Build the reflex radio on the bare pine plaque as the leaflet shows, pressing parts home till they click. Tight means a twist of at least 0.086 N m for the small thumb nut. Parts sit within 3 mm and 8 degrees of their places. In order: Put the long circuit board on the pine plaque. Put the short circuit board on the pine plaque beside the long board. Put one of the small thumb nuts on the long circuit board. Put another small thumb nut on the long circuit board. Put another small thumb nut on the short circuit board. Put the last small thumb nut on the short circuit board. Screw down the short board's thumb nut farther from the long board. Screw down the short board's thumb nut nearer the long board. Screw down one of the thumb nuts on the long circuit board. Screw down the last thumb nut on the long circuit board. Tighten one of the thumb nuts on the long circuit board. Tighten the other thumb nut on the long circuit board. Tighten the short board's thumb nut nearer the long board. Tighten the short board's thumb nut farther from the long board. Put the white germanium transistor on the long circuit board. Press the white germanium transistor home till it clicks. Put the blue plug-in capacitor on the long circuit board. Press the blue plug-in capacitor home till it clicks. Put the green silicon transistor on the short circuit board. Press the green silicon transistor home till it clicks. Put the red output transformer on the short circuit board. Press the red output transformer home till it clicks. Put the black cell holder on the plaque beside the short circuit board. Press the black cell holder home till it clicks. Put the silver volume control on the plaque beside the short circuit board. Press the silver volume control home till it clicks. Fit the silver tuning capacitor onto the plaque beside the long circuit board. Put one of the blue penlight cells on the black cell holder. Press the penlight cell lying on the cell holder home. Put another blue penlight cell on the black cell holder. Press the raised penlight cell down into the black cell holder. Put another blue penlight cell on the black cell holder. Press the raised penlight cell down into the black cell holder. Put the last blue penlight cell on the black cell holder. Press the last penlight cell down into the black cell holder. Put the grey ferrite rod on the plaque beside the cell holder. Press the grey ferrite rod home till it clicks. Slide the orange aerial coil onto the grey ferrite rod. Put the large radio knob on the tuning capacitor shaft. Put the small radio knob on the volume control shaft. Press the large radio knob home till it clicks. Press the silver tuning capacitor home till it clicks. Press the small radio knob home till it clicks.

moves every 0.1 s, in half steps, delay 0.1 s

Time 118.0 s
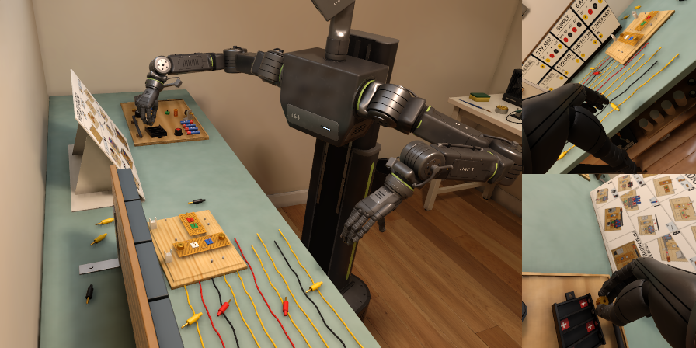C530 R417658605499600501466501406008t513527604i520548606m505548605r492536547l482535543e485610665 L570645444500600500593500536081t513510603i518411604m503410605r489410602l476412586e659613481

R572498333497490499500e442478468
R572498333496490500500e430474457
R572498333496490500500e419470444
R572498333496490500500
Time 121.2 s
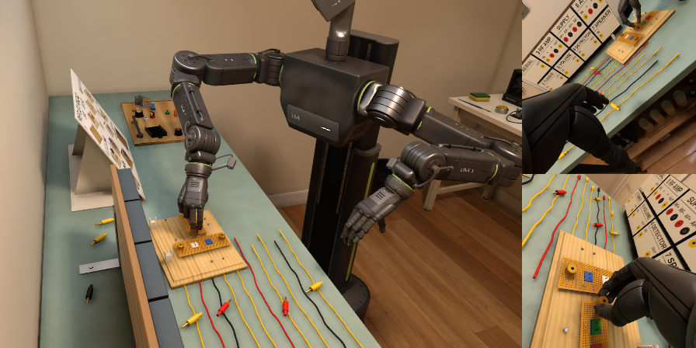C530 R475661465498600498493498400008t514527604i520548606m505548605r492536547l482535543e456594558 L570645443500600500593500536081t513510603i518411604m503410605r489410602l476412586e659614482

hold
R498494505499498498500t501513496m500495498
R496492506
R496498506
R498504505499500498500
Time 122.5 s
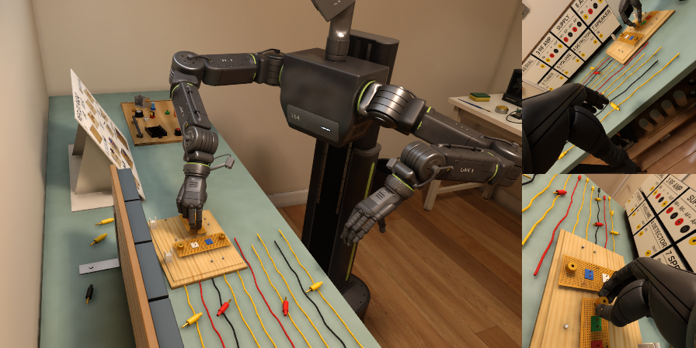C530 R474662466500600498493498400008t513527604i520547605m505548605r492536547l482535543e455594559 L570645443500600500593500536081t513510603i518411604m503410605r489410602l476412586e659614482

R501510502
R499510503
R499510503
R501508502
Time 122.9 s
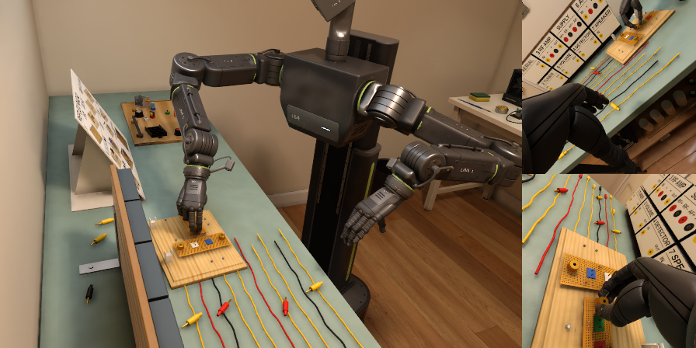C530 R475663466500600499493499400008t513527604i520547605m505548605r492536547l482535543e456595558 L570645443500600500593500536081t513510603i518411604m503410605r489410602l476412586e659614482

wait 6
R502500504
hold
hold
hold
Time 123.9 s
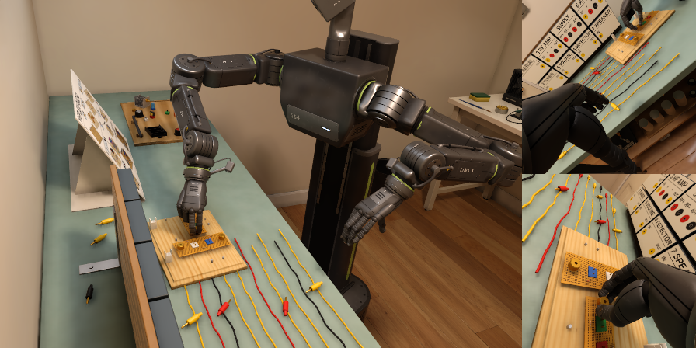C530 R475664466500600499493499400008t513527604i520547605m505548605r492536547l482535543e456596558 L570645443500600500593500536081t513510603i518411604m503410605r489410602l476412586e659614482

R502500504502540499500
R502500504501582497500
R501500502500616500500e530504456
R499500503498630501500t502513496i499492497m499492497
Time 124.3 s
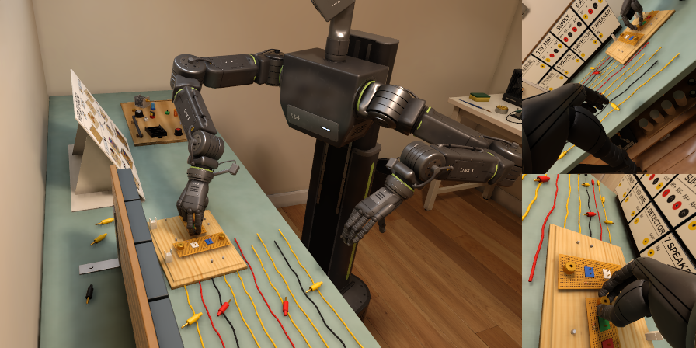C530 R475664466501600500470501405008t512527603i520547605m506549605r492536547l482535543e457596557 L570645443500600500593500536081t513510603i518411604m503410605r489410602l476412586e659614482

R499498503497634504500e558506427
R499500503497636504500e577484413 Le499498498
R499498503499636503500e597468403
R500498504499630503500e611458403
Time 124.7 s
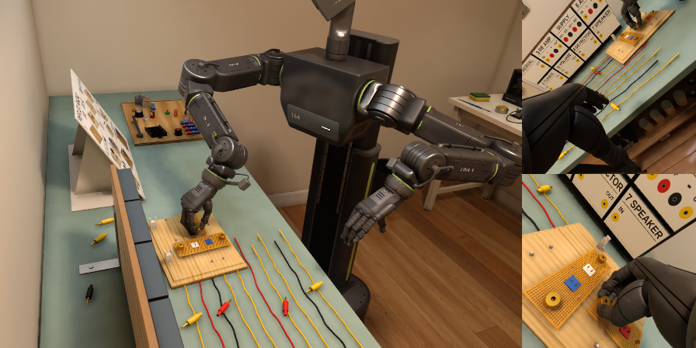C530 R475665466501600500415500447007t512528604i521546605m505549606r492536547l482535543e464596547 L570645443500600500593500536081t513510603i518411604m503410605r489410602l476412586e659613482

R500496504499596503500e590466429
R500496504499558503500
hold
Rt503512496m500492496
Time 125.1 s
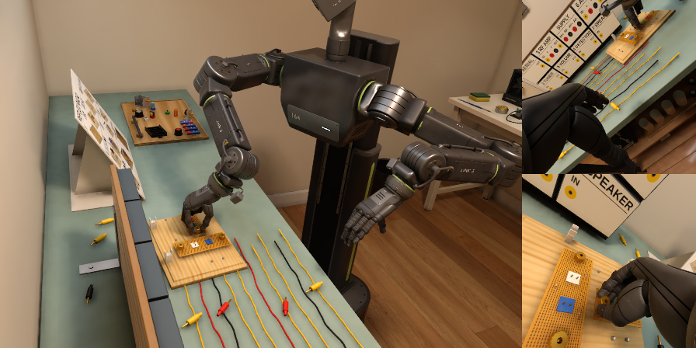C530 R475664466500600500400500494007t512528604i521546605m505549606r492536547l482535543e478591535 L570645443500600500593500536081t513510603i518411604m503410605r489410602l476412586e659614482

hold
hold
Rt502510497i498495498m500494497
Rt500503499i499498499m500498499
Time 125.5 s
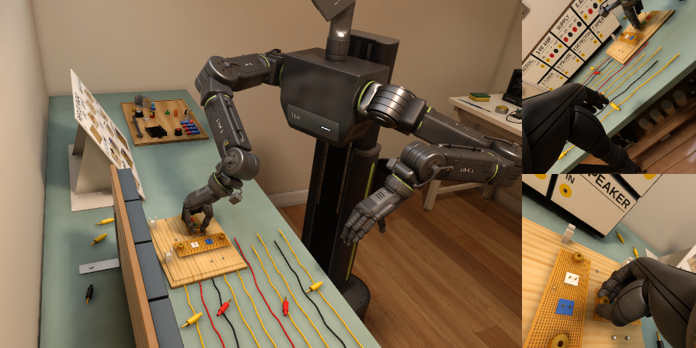C530 R475664466499600500400499497007t513527604i521546605m505548605r492536547l482535543e479590534 L570645443500600500593500536081t513510603i518411604m503410605r489410602l476412586e659614482

Rt500499500i500501500m500501500
Rt500499500i500501500m500501500
Rt500498500i500501500m500502500
Rt500498500i500502500m500502500
Rt500494500i500507500m500507500r500499501l500500501
Ri500511499m500508499
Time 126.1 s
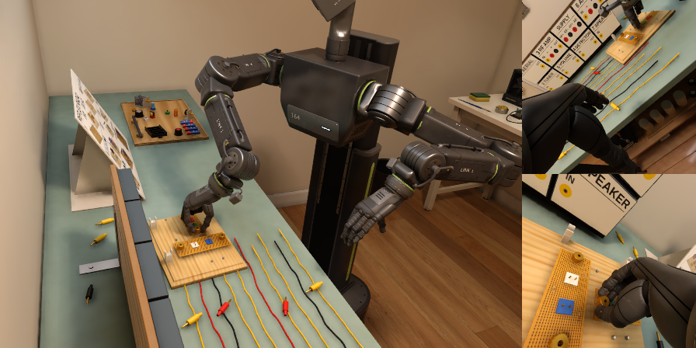C530 R475664466499600500400499497013t513525604i521550605m505552606r492536547l482535543e479590534 L570645443500600500593500536081t513510603i518411604m503410605r489410602l476412586e659614482

Rt500497501i499509500m500506500r500498505l501498504
Ri499504500r500499504l500499503
R501496502l501498505
R501478502r500500502e504482500
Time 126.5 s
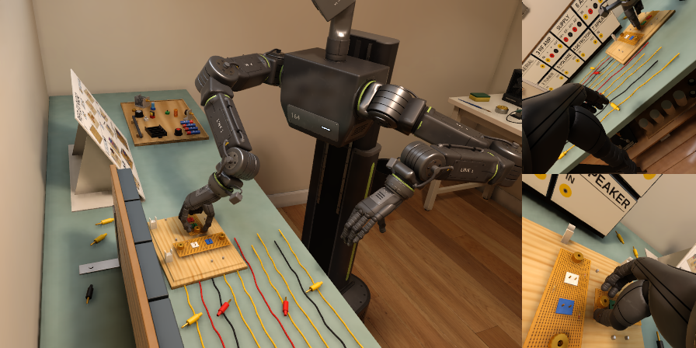C530 R475664466499600500400499497026t513520605i520559605m505558606r492534551l482534546e479590534 L570645443500600500593500536081t513510603i518411604m503410605r489410602l476412586e659614482

R498458505l501499503e504464503
R484444530r500500502
R467442559500498500500l500500501e462428545
R441456598r500500502l500500501e441418571
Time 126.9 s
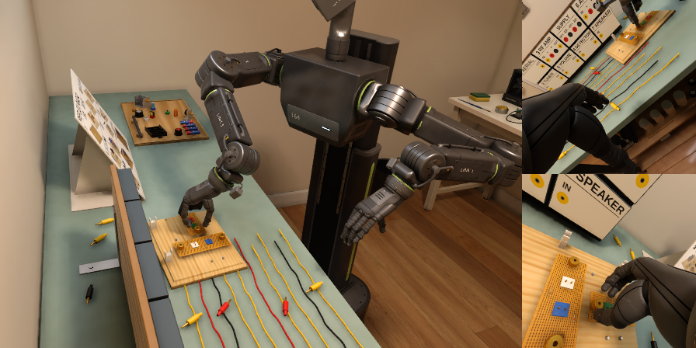C530 R474658468499600499400499497025t513521605i520558605m505559606r492534553l482533549e477583537 L571645443500600500593500536081t513510603i518411604m503410605r489410602l476412586e659613482

R422472627e428422593
R412484648r500500502e418436614
R409490659502498499500e416450628
R408492661e422460636
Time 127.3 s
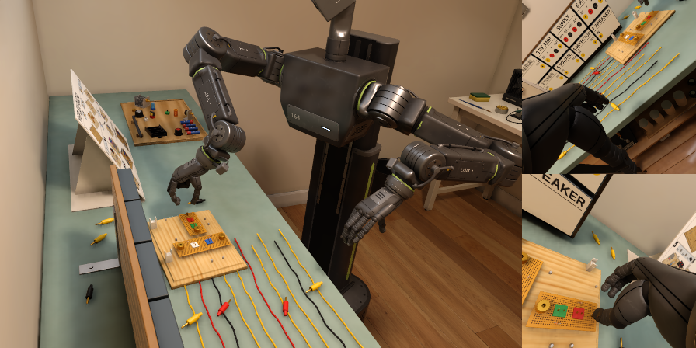C530 R462654486499600499400499496025t513521605i520558605m505559606r492534555l482532550e464571554 L570645443500600500593500536081t513510603i518411604m503410605r489410602l476412586e659614482

R408494661e431468645
R408494661e435484659
R408494661502498499500
R408494661
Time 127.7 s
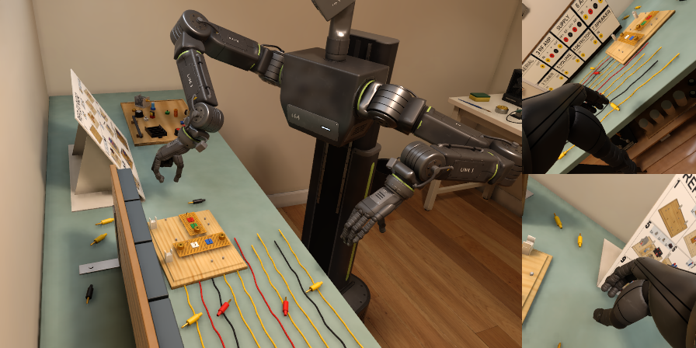C530 R447653511499600499400499494025t513521605i520558605m505559606r492534556l482533550e454568578 L570645443500600500593500536081t513510603i518411604m503410605r489410602l476412586e659614482

R408494661e467526688
R409496660502498499500e477558703
R412496661e494588710
R418496663e516612715
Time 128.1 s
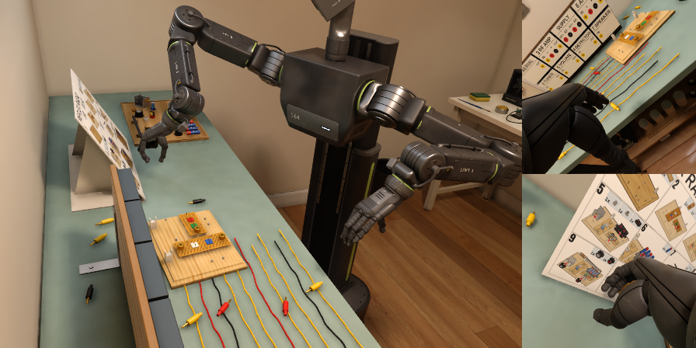C530 R434652532499600499400499493025t513521605i520558605m505559606r492534556l482533550e449571600 L570645443500600500593500536081t513510603i518411604m503410605r489410602l476412586e659614482

R421496666e542630702
R425498669501500502500e565628686
R426498672
R431498677503500501500
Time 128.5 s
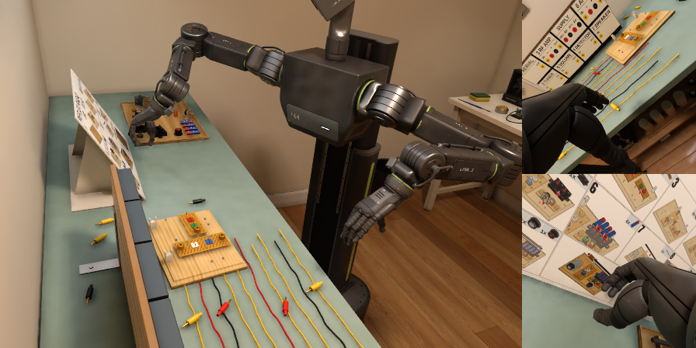C530 R421651557500600499400500492025t513521605i520558605m505559606r492534556l482533550e453590633 L570645444500600500593500536081t513510603i518411604m503410605r489410602l476412586e659613482

R436498678503498501500e604580621
R442500678
R445500679
R450498679
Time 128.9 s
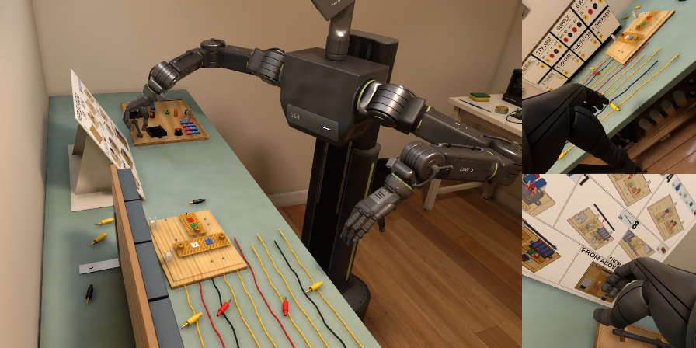C530 R410651584500600500400500491025t513521605i520558605m505559606r492534556l482533550e469604654 L570645444500600500593500536081t513510603i518411604m503410605r489410602l476412586e659613482

R451498678501498502500
R453498677e570532539
R454500679e556526528
R453500677503498501500e540520518
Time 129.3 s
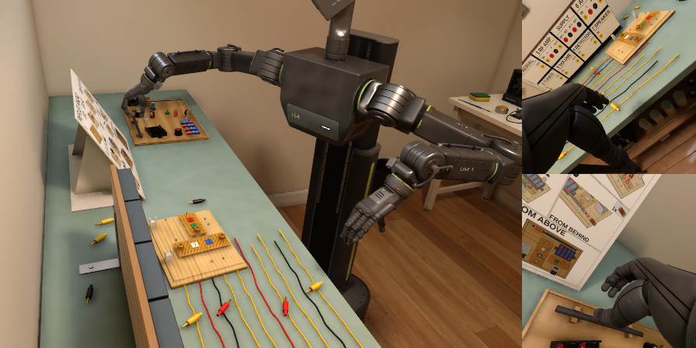C530 R401651612500600500400500490025t513521605i520558605m505559606r492534556l482533550e482610663 L570645444500600500593500536081t513510603i518411604m503410605r489410602l476412586e659613482

R453500677e522512509
R453498677e505506502
R451500673501498502500e491500495
R457508662e478494491
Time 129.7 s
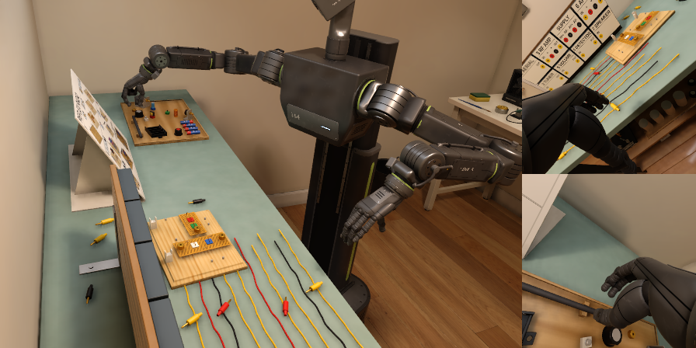C530 R394651640500600500401500489025t513521605i520558605m505559606r492534556l482533550e487612666 L570644444500600500593500536081t513510603i518411604m503410605r489410602l476412586e659613482

R462520639e471494485
R472540603e468500485
R482554562503500501500e472508485
R491546531e484506490
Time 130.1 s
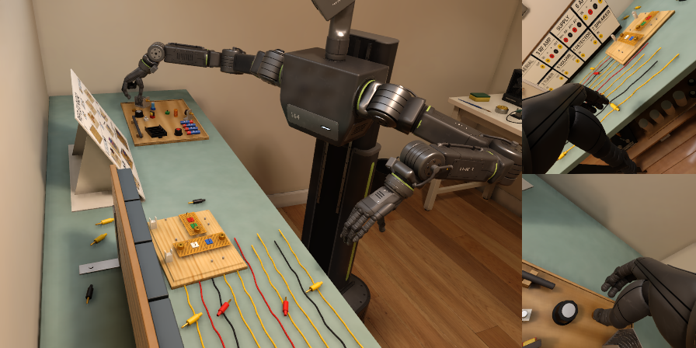C530 R387654663500600499401500488025t513521605i520558605m505559606r492534556l482533550e484612664 L570645444500600500593500536081t513510603i518411604m503410605r489410602l476412586e659613482

hold
hold
hold
hold
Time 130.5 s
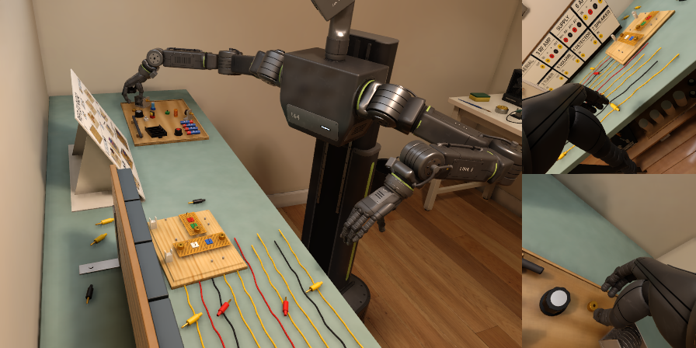C530 R386660667500600501401500488025t513521605i520558605m505559606r492534556l482533550e482613663 L570645444500600500593500536081t513510603i518411604m503410605r489410602l476412586e659613482

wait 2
R501498497
hold
R501498497
R501498497
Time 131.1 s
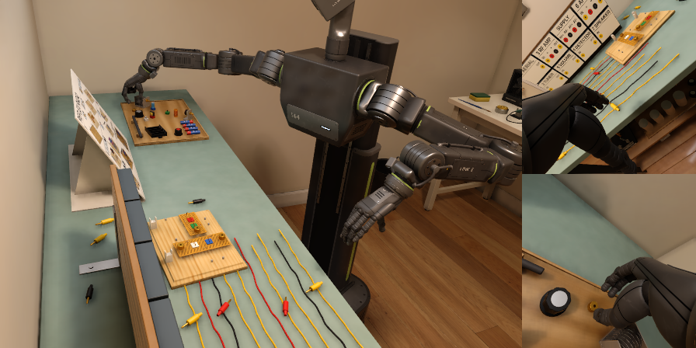C530 R386660667500600501401500488025t513521605i520558605m505559606r492534556l482533550e482613663 L570645444500600500593500536081t513510603i518411604m503410605r489410602l476412586e659613482

hold
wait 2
R501518502
R498536505497500499500
R499546507
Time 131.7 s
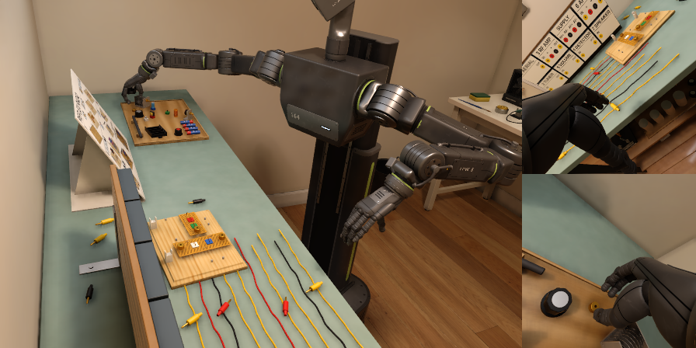C530 R385662667500600501401500488025t513521605i520558605m505559606r492534556l482533550e482613662 L570645444500600500593500536081t513510603i518411604m503410605r489410602l476412586e659613482

R500544504
R501530502
hold
hold
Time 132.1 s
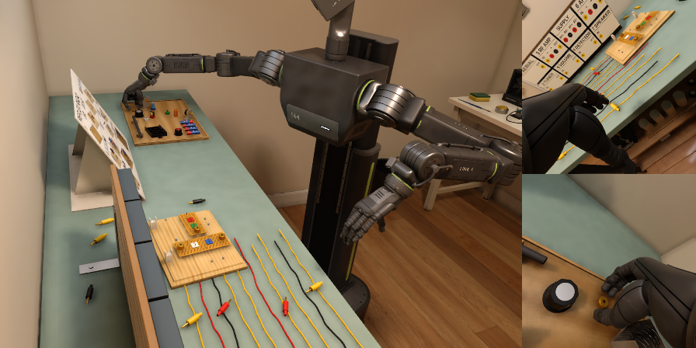C530 R385668668500600500401500488025t513521605i520558605m505559606r492534556l482533550e480614661 L570644444500600500593500536081t513510603i518411604m503410605r489410602l476412586e659613482

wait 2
Rt500504499i500498500m500496499
Rt500506499i500496500m500494499
Rt500506500
Ri500496500m500495500
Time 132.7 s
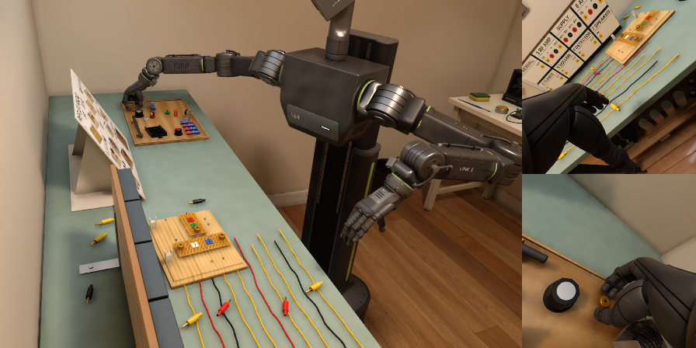C530 R385668667500600500401500488020t513523604i520557605m505556605r492534556l482533550e480614661 L570645444500600500593500536081t513510603i518411604m503410605r489410602l476412586e659613482

Rt500503500i500496500m500496500
Rt500504500i500496500m500496500
Rt499500500i500496500m501500500
Ri500495500m500501500
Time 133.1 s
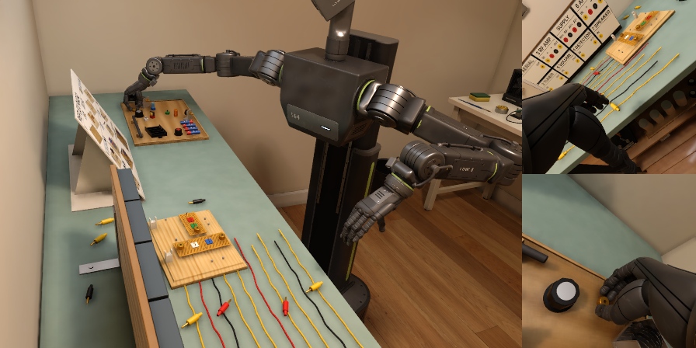C530 R385668667500600500401500488011t513527605i520551605m505551606r492534556l482533550e480614661 L570645444500600500593500536081t513510603i518411604m503410605r489410602l476412586e659613482

Ri500495500
Ri500495500
Rt501504499i499499499m500498499
Rt502510498i499499499m500496499r500500498l500500499
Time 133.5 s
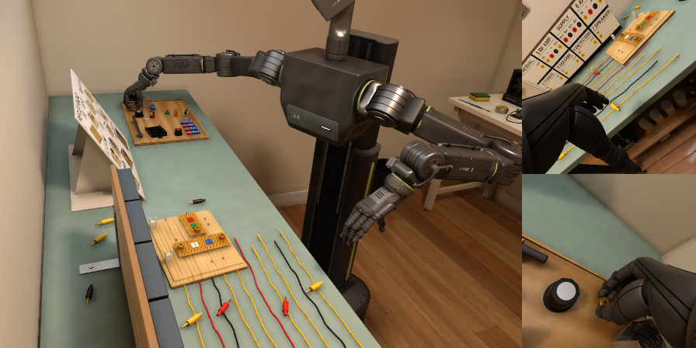C530 R385668667500600500401500488011t512526605i520547606m505552605r492534556l482533550e480614661 L570645444500600500593500536081t513510603i518411604m503410605r489410602l476412586e659613482

Rl500500498
R503494501i499498499m500496499r500500497l501500498
R503488501t500508497i499496498m500495497l501500498
R502466499t500509497i499494498m500494497r500500498l501500498
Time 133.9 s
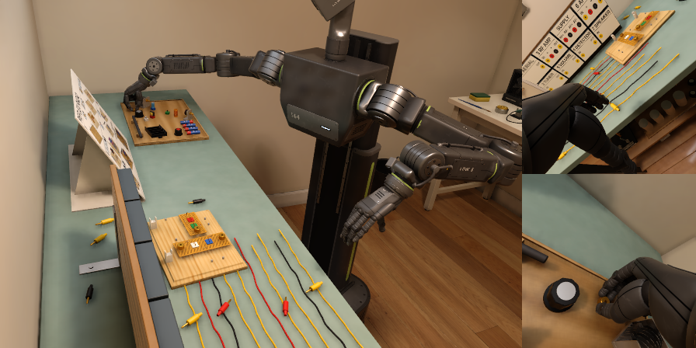C530 R385668667500600500401500488009t513529605i520548605m505552606r492534554l482533548e480614661 L570645444500600500593500536081t513510603i518411604m503410605r489410602l476412586e659613482

R500448500r500500498
R500452500i500496499r500500498l500500498
Rr500500498l500500498
R502486499
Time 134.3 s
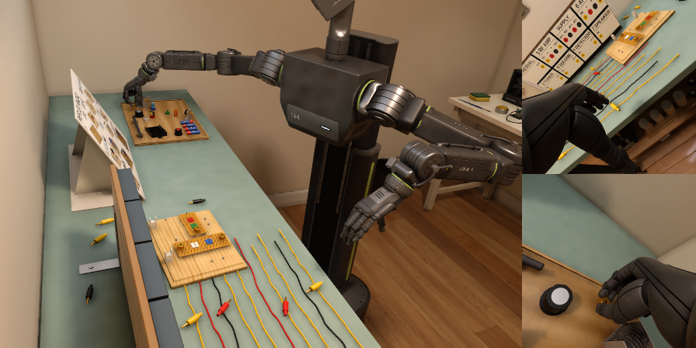C530 R385662668500600500401500488008t513529604i520547605m506551605r492534551l483533546e481613662 L570645444500600500593500536081t513510603i518411604m503410605r489410602l476412586e659613482

Rt499510497r500500498l500501498
hold
hold
R515488468500490500500r499501499l500501499
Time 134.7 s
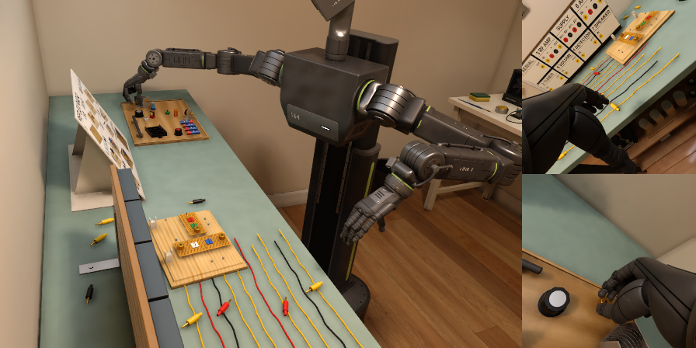C530 R385660668500600500401500488008t512529604i520547605m506552605r492534549l482533544e481612662 L570645444500600500593500536081t513510603i518411604m503410605r489410602l476412586e659613482

R532480433500480500500
R549480391500468500500e544518521
R564484362500458500500t501511497m499493498r500501499l500501499
R572492342500452500500t501512495i499496498m499493497
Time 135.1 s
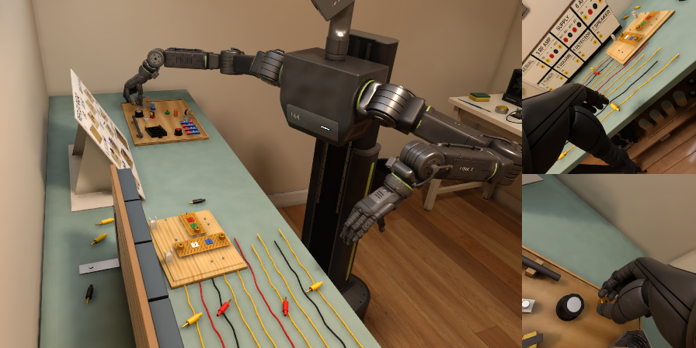C530 R389659660500600500402500480008t512529604i520547605m506552605r491535548l482534543e485613664 L570644444500600500593500536081t513510603i518411604m503410605r489410602l476412586e659613481

R576496333498450501500t501514495i498495498m499492496r500501499
R577498331497450499500m500491496r500501499e521508507
R577498331497448499500i499496499m500490496e507508501
R577498331499448498500t500512496e494502496
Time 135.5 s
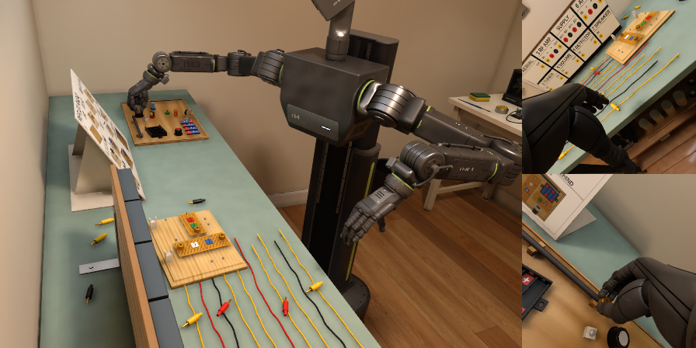C530 R399658635500600501410500456006t513530604i519546604m505552605r492536547l482535543e491615667 L570645444500600500593500536081t513510603i518411604m503410605r489410602l476412586e659613481

R576498329497448499500e480496492
R576498329497448499500e467488487
R577498331496448497500e455484482
R577498331499448498500e440476474
